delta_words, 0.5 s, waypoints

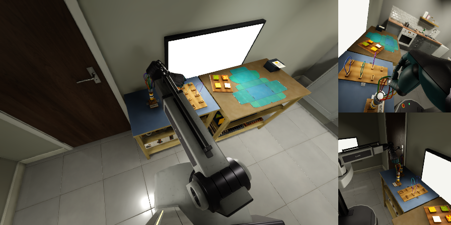R 62 602 623, 14 95 28, 99 -15 2, 0, tips 20 41 98, 19 61 104, 7 36 86, -9 31 78, -18 32 70. Base. Camera 892, 0 84 55, 100 0 0

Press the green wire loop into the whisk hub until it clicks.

R right 1 up 2 away 2 tipaway 0 open 32t492464510i499509501m500500500r500500499l500500500 B500500500
